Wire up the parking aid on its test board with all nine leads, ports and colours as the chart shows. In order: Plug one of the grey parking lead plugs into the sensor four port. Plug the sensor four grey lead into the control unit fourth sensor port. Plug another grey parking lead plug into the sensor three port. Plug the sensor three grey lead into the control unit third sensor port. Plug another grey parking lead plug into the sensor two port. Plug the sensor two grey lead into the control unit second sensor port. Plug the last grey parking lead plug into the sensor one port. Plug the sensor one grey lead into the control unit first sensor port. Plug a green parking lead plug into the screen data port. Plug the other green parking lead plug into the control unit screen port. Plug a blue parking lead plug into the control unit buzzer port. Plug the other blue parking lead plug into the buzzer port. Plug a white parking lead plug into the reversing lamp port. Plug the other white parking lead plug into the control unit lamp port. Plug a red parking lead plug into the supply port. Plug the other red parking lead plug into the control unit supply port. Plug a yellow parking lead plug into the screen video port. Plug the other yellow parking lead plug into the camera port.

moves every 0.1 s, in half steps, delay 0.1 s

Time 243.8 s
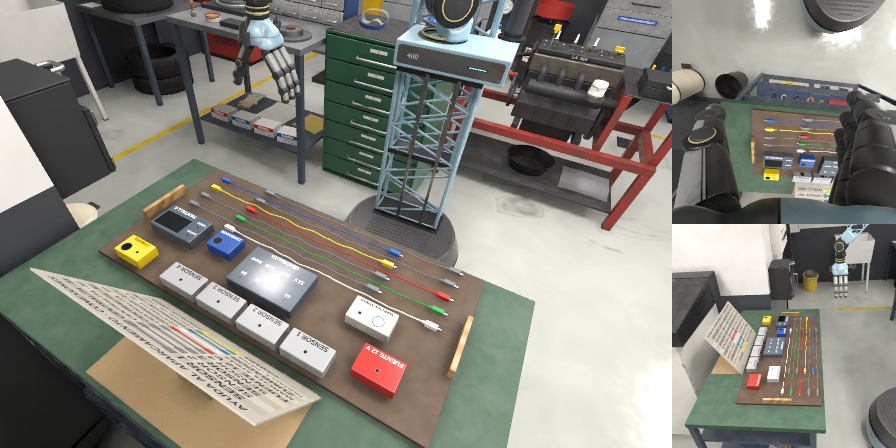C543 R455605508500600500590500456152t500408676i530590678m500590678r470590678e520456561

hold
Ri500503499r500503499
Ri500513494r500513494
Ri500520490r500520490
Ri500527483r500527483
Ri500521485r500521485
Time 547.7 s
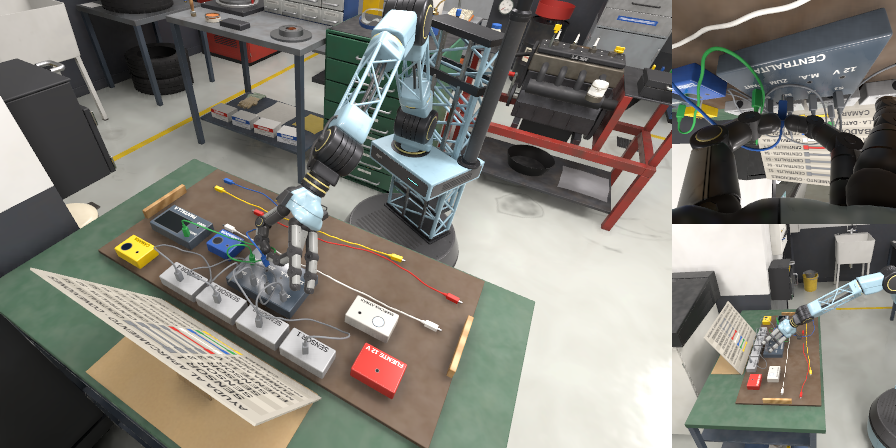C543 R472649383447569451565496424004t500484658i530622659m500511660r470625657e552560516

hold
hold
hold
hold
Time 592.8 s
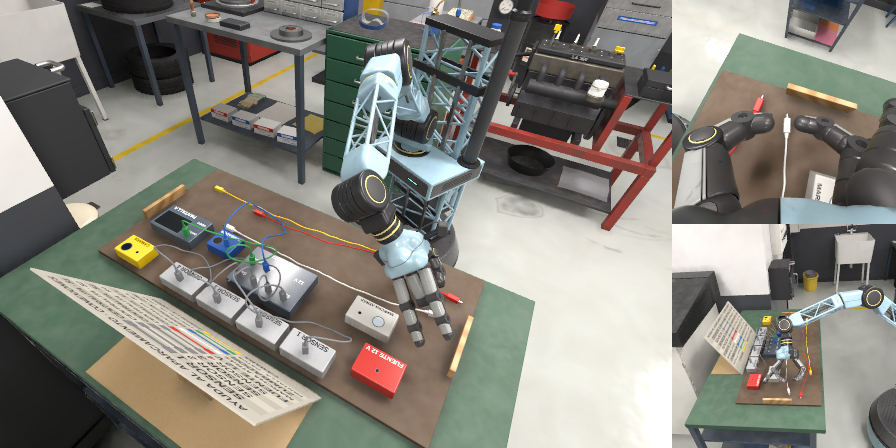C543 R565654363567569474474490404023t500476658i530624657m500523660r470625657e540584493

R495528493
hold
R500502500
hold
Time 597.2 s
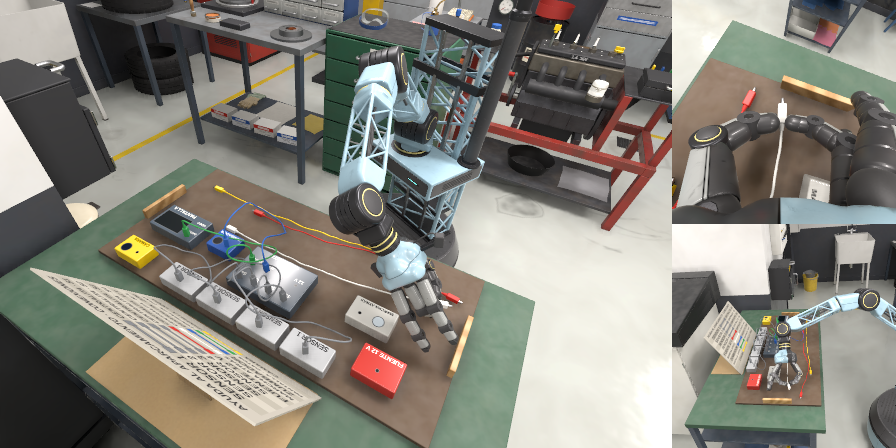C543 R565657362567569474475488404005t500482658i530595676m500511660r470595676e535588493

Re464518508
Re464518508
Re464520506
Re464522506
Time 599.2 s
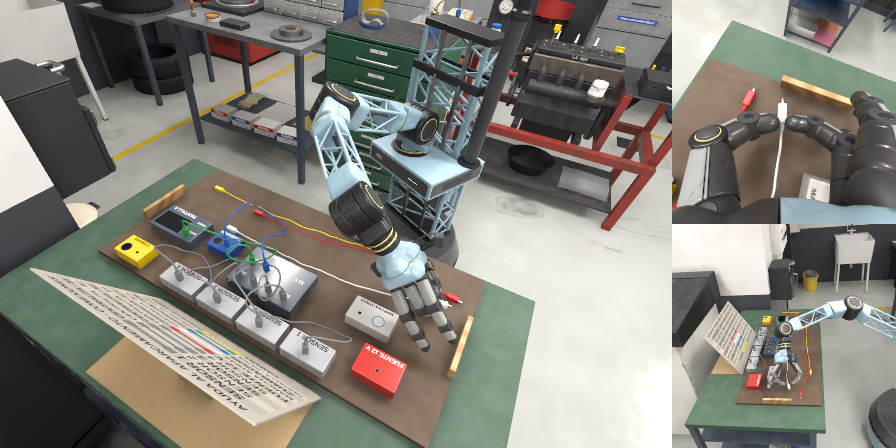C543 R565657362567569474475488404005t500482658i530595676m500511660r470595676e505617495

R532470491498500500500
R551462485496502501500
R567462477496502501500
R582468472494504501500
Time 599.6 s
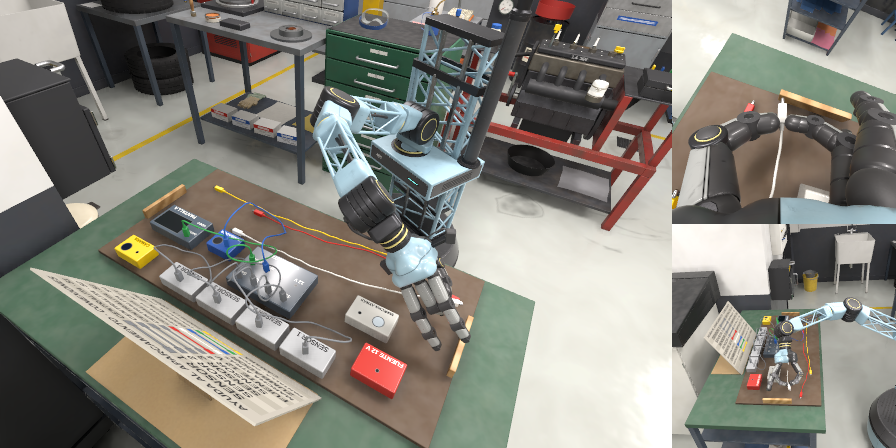C543 R571652360567569473474487404005t500482658i530595676m500511660r470595676e507616493

R591478465492506501500
R594488464489506502500t500508496m500488493e538486480
R594492462487508502500t500509494m500486491e537490476
R594498462488508500500t500511494m500483490
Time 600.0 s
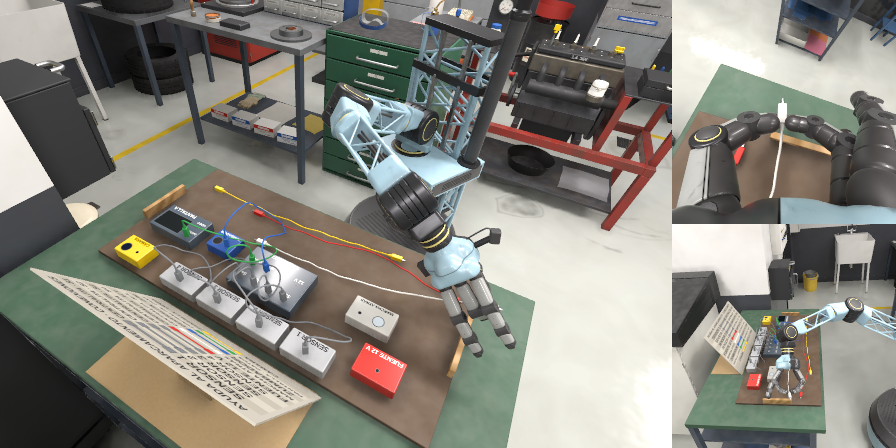C543 R591647352565568467472481406005t500483658i530595676m500511660r470595676e518611487

R594500462488508500500t500512493m500481488
R594504462487508502500t500514492m500479486
R596506462487508502500t500515491m500477484
R594506462487508502500e552494473
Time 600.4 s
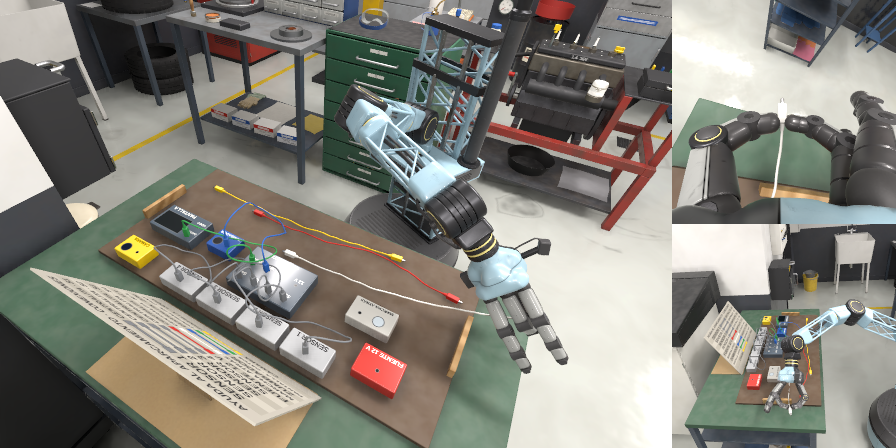C543 R608647345563566459467475409005t500483658i530595676m500511660r470594676e526609482

R592508463488508500500
R583508466490506500500
R574506472490506500500
R555504477492506501500
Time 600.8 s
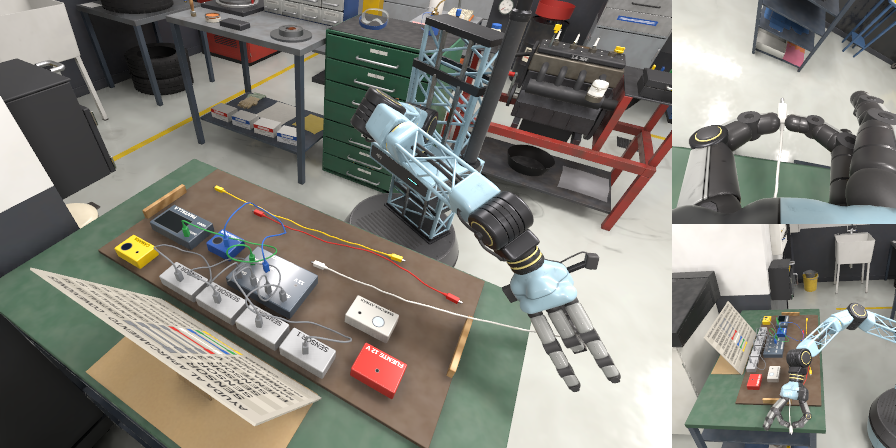C543 R627648337561563452464468412005t500483658i530595676m500511660r470594676e537609476

R537504484494504501500
R518502491
Rt500512493i500498501m500482488r500498501
Rt500508495i500496502m500487492r500496502
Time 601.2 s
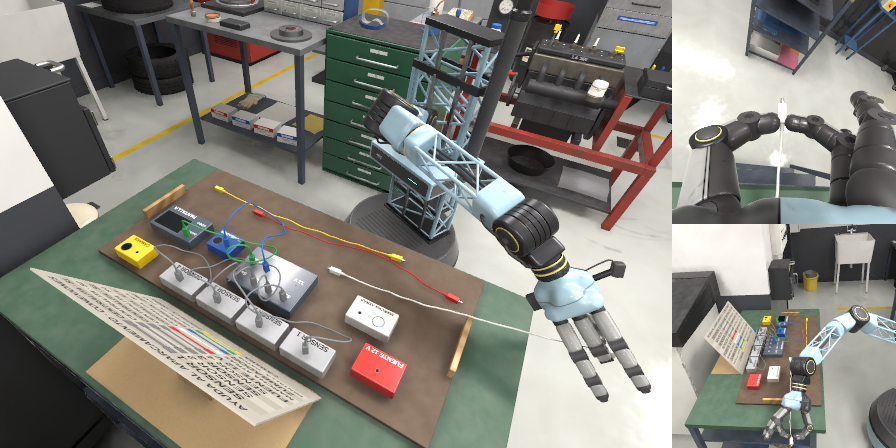C543 R636649333559561448462465415005t500483658i530595676m500511660r470594676e543608473

Rt500506496i500497501m500489494r500497501
Ri500499500r500500499
Rt500507496i500501499r500502499
R498496502498500502500
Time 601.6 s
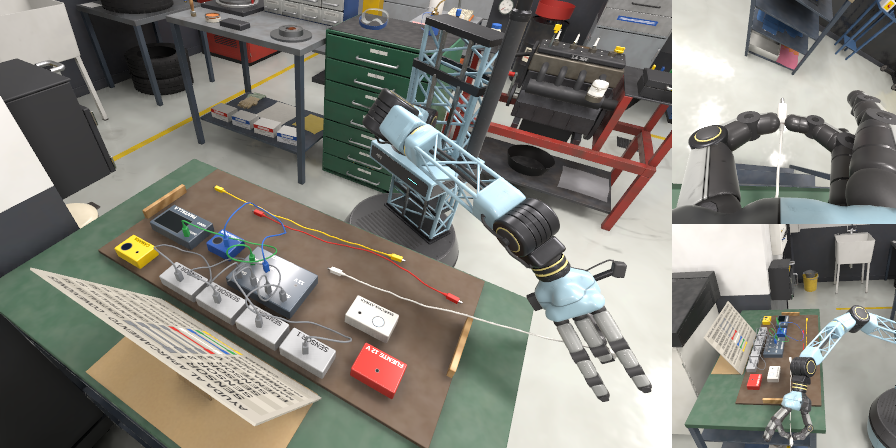C543 R635649333559561448462464415005t500483658i530591678m500511660r470591678e543608474

R484488499493494507500
R465476500485488516500i500502499r500501500
R445464498480482523500t500508496m500488493
R435454501475476528500t500509495m500486491
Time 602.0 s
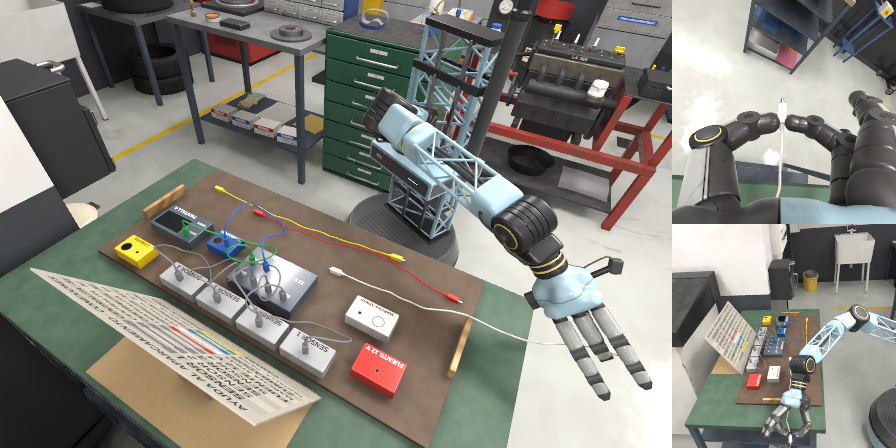C543 R631646333558562447469456416005t500483658i530593677m500511660r470594677e541607475

R421450498470472533500t500511494m500483490
R415452499467468539500t500512493m500481488
R411452500468468541500t500514492m500479486
R408456502468468541500t500515491m500477484
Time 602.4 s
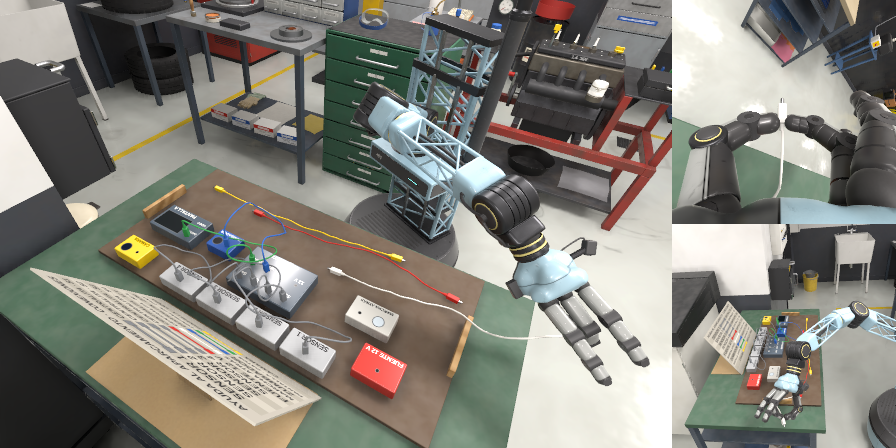C543 R614636333553564444501434425005t500483658i530594676m500511660r470595677e535605479

R408460504468466541500
R403466507470466541500t500516491m500476484
R403472507472466542500
R401478509472466542500e462508520
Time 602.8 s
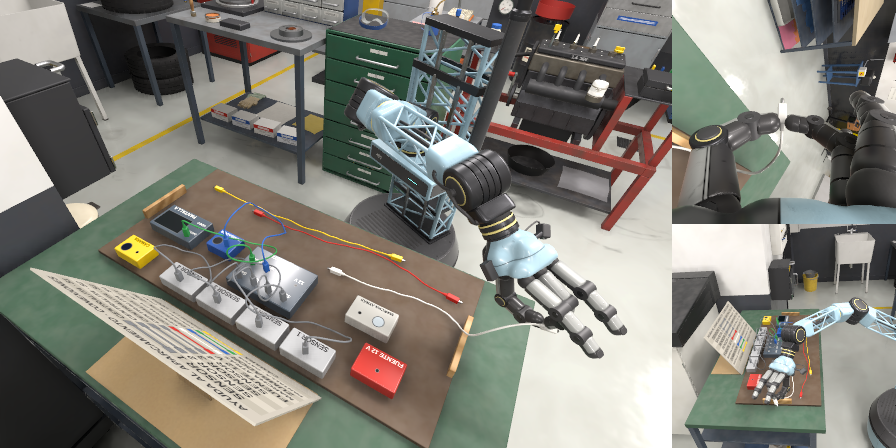C543 R595629334548566442538425446005t500483658i530594676m500511660r470594677e528604484

R403484511473466540500e457512523
R400492515473468540500e455508525
R401498519475468540500e452510532
R402504523477468541500e452510532
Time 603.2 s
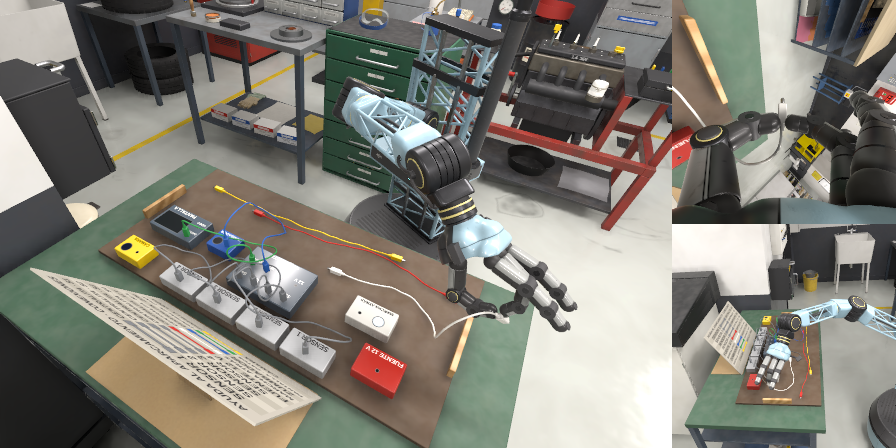C543 R577626336543567440566431470005t500483658i530594676m500511660r470594677e521606488

R402510527479468541500e449512536
R405514530479468539500
R407520534479470537500
R412528539481472537500
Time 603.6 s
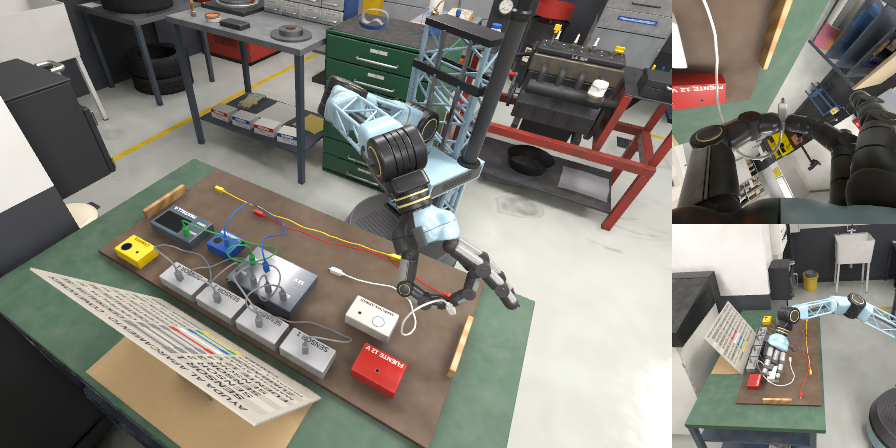C543 R554628342537569437588453502005t500483658i530594676m500511660r470594677e507609498

R415532542484472536500
R417536542484474534500e442526551
R419544543487474530500e442532551
R426546542487476528500e447532549
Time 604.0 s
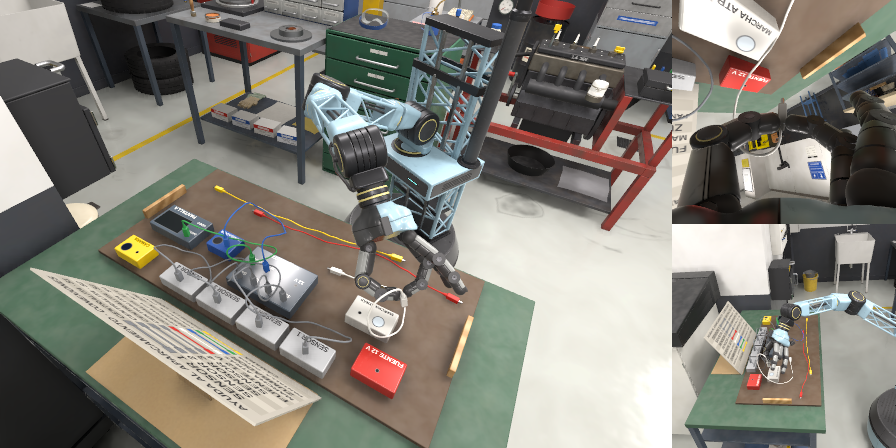C543 R536636350532569435595479524005t500483658i530594676m500511660r470594677e495614509

R439550534490480525500e456528541
R453550526493486519500e466528533
R473544516496492511500e476524520
R486534510499496506500
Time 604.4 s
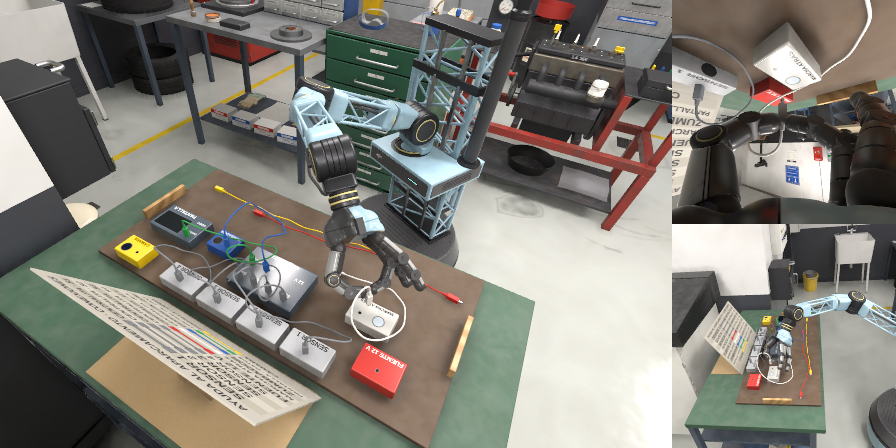C543 R524646357529569434593496537005t500483658i530594676m500511660r470594677e487620516

R495520503
R498506502t500512493i500499501m500480488r500498500
Rt500509495i500496502m500485491r500496501
Rt500507496i500497501m500488493r500498501
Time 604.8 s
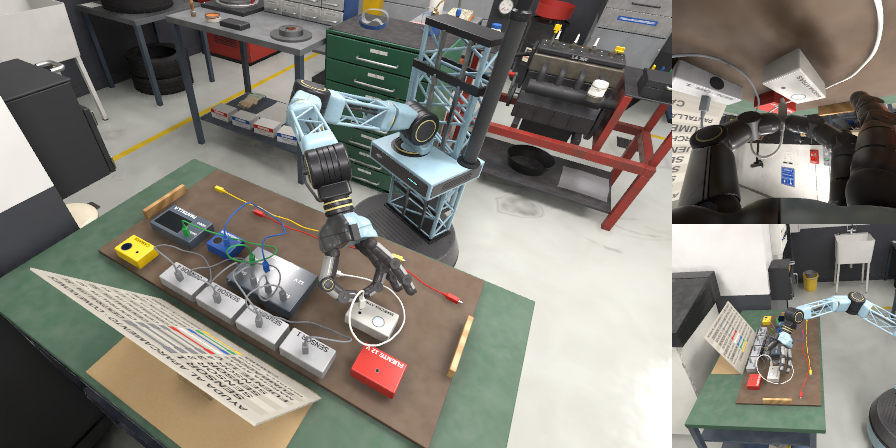C543 R523649358529570435592498538005t500483658i530594677m500511660r470593677e487621516

Ri500499500r500501500
Ri500502499
hold
hold
R502504502i500502500r500501499
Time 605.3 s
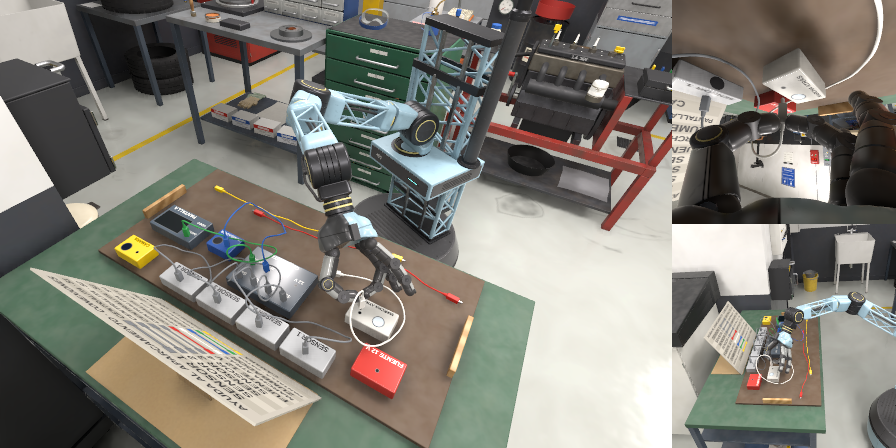C543 R523649358529570435592497538005t500483658i530593677m500511660r470593677e487621516

R502510502500500502500
R500514502
R500514502
R500514502
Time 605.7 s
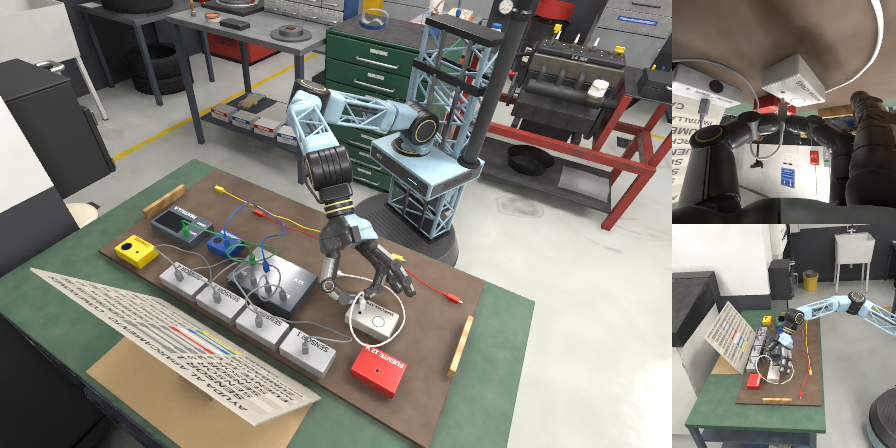C543 R523652358528570435592498538005t500483658i530595677m500511660r470594676e486621517

R500512500
R500512500
R500510500
R500510500t500508495i500500499m500486492r500501500
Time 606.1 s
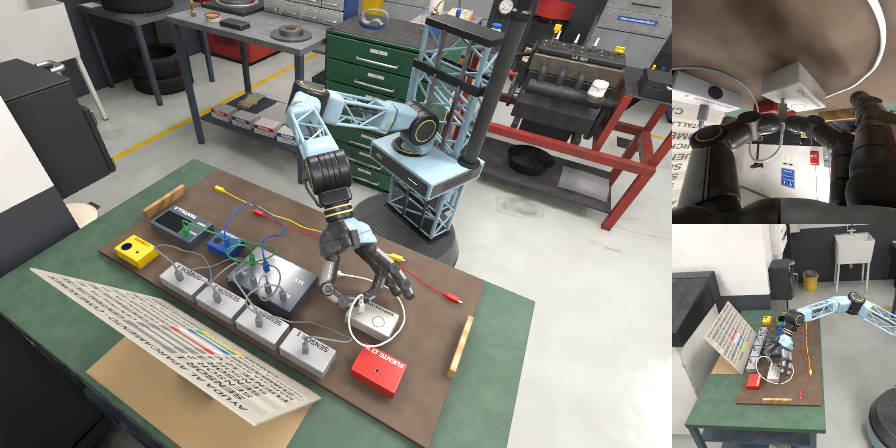C543 R523654358528570434592498538005t500483658i530595677m500511660r470594676e486622517

Rt500510495m500484491
Rt500511494m500481489
Rt500513493m500479487
Rt500514491m500477485
Rt500516490m500475483
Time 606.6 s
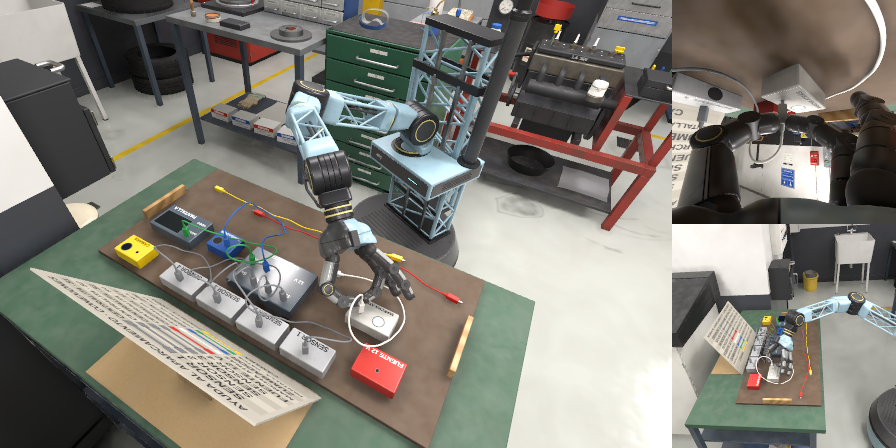C543 R523654358528570434592498538005t500483658i530595676m500511660r470595676e486622517

hold
R500508498
R502512498
R503516496
R500516498
R500518498
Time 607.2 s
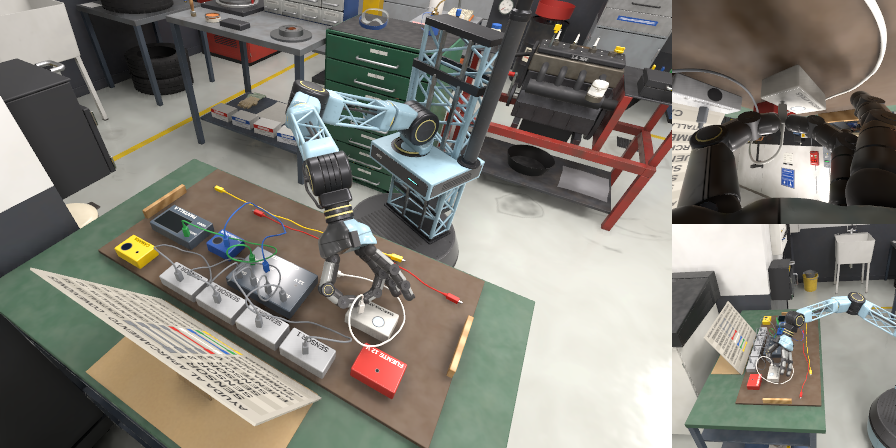C543 R523655358528570434592499538005t500483657i530595676m500512660r470595676e486622517

R500522498
R501522496
hold
hold
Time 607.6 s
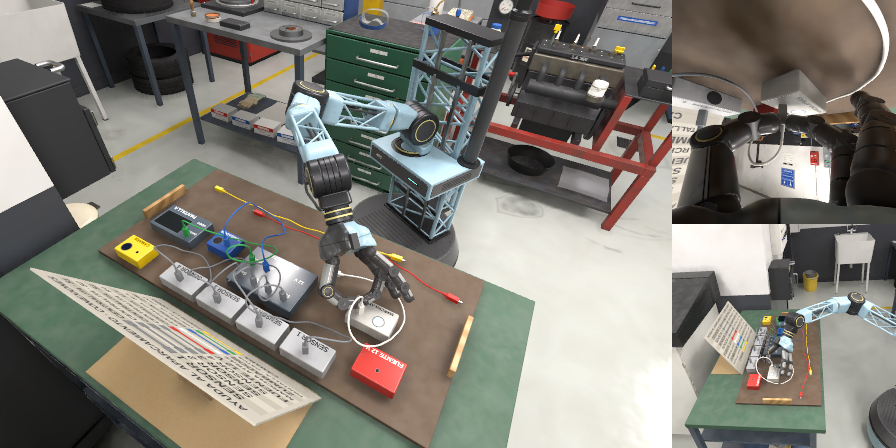C543 R523656358528570434592499538005t500483657i530595676m500512660r470595676e485622517

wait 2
R500510498t500511494m500481489
R502504498t500503498m500494497
Rt500499500m500499500
R500500500m500501500
R494482513t500499500m500501500
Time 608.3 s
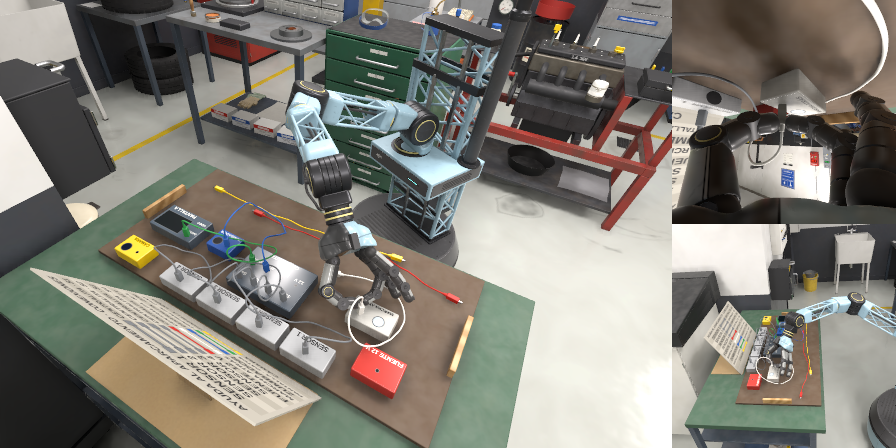C543 R524656358528570434592498538007t500482658i530595676m500512660r470595676e486622517

R487456528t500499500m500501500e491488527
R480424545t500497500i500502499m500504500r500502499
R477410551501498504500t500494500i500514493m500508500r500515492
R482416546513492521500t500494500i500517491m500509500r500520489
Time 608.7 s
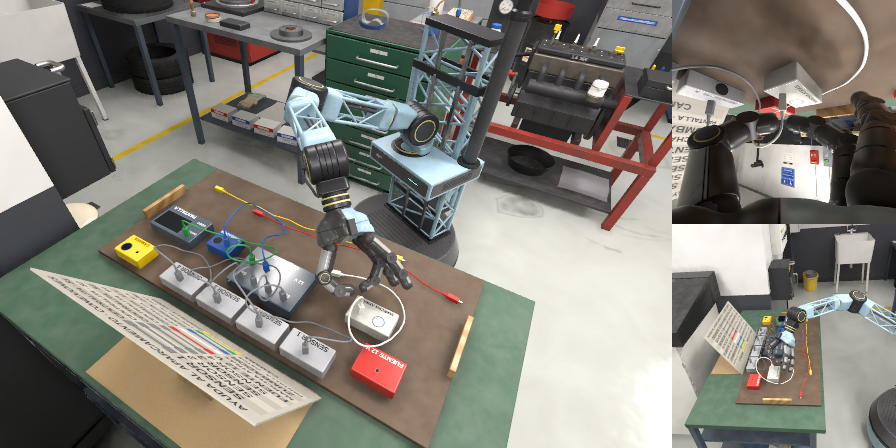C543 R521646365528570434592499538011t500480658i530596675m500515660r470596676e484616524

R487436538526488539500t500496500i500520488m500506500r500520488
R495462526536484551500i500516488r500515489e576420450
R496480522539482554500i500512491r500510492
R495494517542480552500
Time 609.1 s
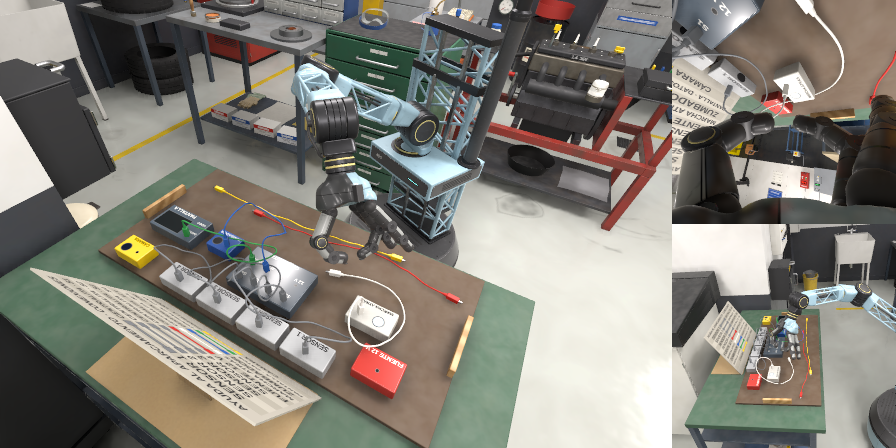C543 R518634373513586450586516548023t500476657i530619661m500522660r470620661e497601517

R497494518544480550500i500503497r500505496
R497496518546480549500r500502498
R497498516546478549500i500501499e592482417
R497500516549478545500i500505496r500502498e592496419
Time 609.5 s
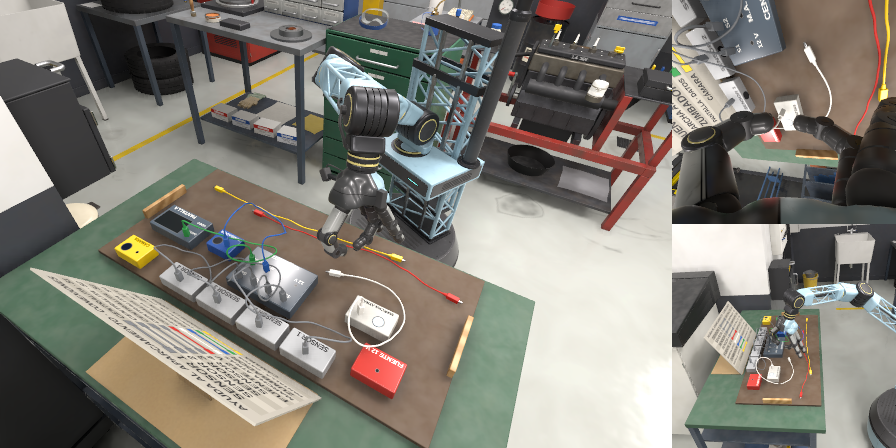C543 R516634377487597477570525567024t500475658i530620661m500522660r470623659e514594503

R497506518551480544500i500505496e592504419
R499512518554480542500e589514422
R499520518554480540500e580524427
R497538520556480538500e569532431
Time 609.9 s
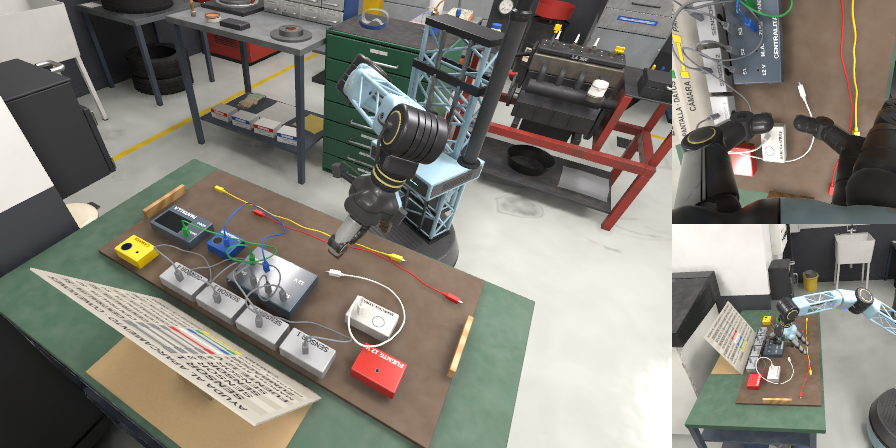C543 R515635381464593503553518583024t500475658i530624657m500522660r470622659e527595492

R497556520557482536500
R497576520549486531500e546528455
R497588518539490523500e542514469
R496580513524494514500e532504481
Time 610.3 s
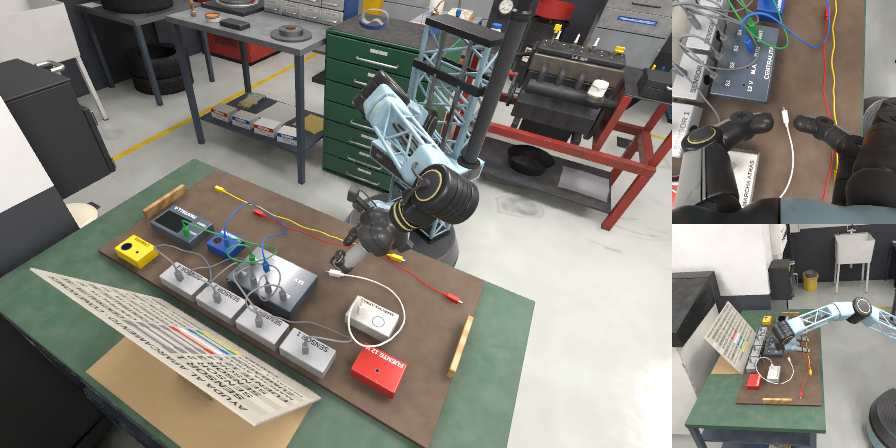C543 R513645385442577528539496592024t500475658i530623658m500522660r470622659e538601480

R499560508511498506500e522500490
R499534504504500501500e511500496
hold
hold
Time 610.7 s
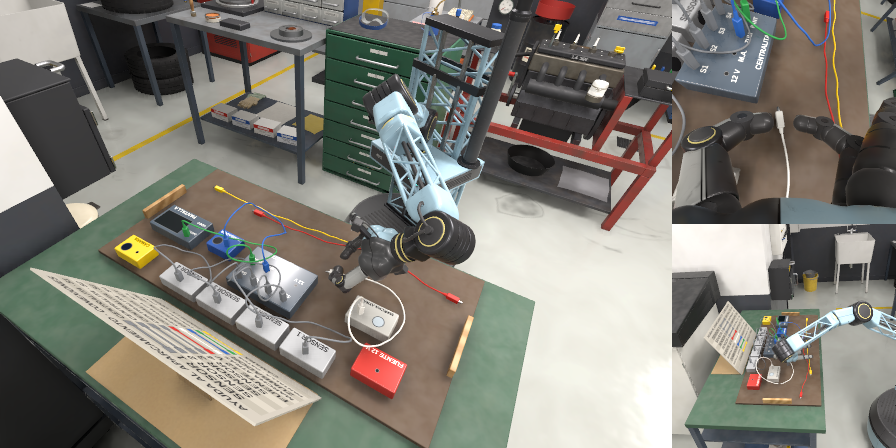C543 R513658387437569535538487592024t500475658i530623658m500522660r470622659e543601478

hold
hold
R500518502500498500500e501492504
R498536502500494502500e505486505
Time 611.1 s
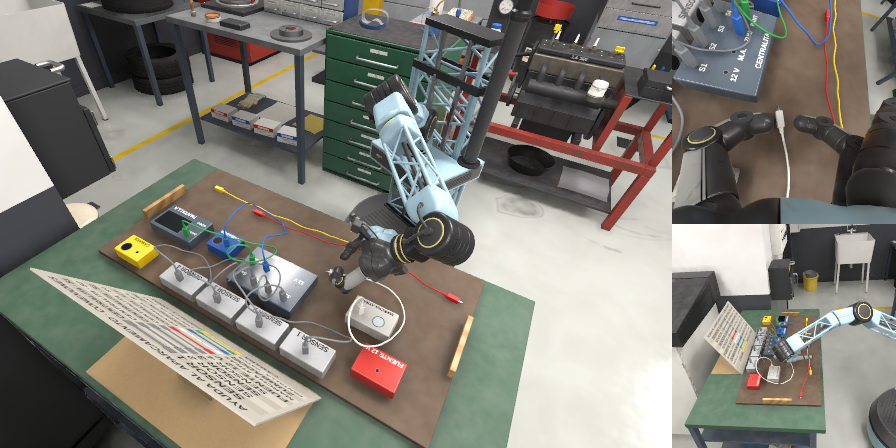C543 R513658387437569535537487592024t500475658i530623658m500522660r470622659e543601478

R500542502e504492503
R500534500498498500500
R500522500
hold
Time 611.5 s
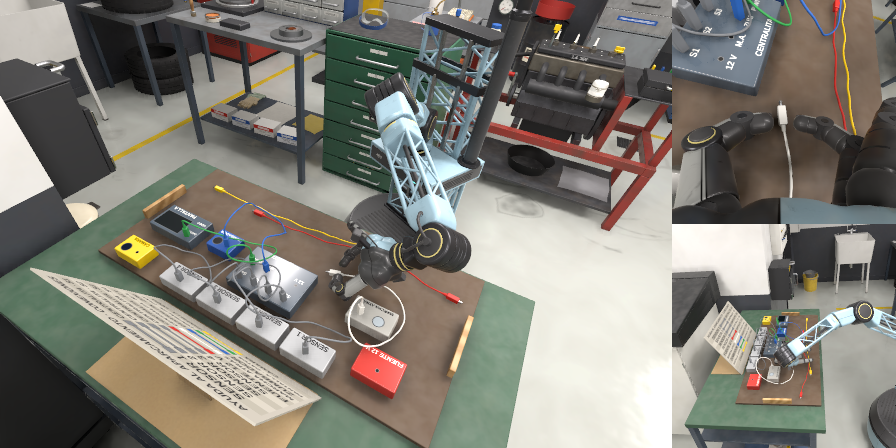C543 R513666387435569533535488593024t500475658i530623658m500522660r470622659e543600478

hold
hold
R500502502t500504500m500496500
R498504502t500505500m500495500r500502498
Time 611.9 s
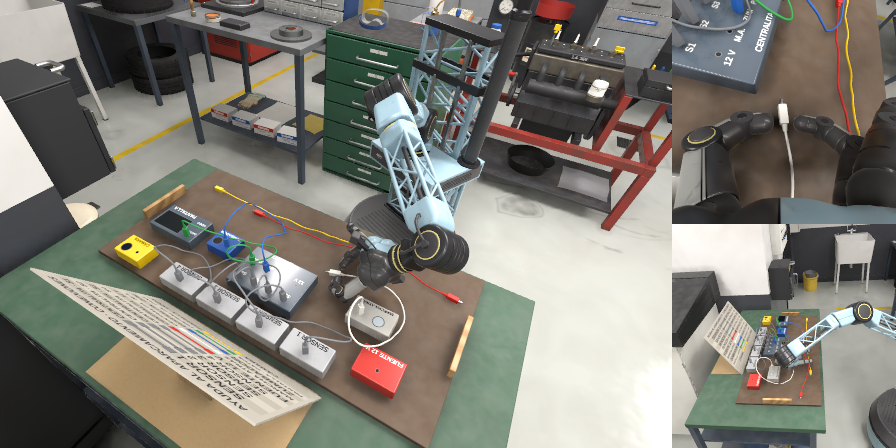C543 R513666387436569533535487593022t500476658i530623658m500521660r470623659e543600478

Rm500495500
Rt500504500m500495500
Rm500495500
Rt500503500m500498500
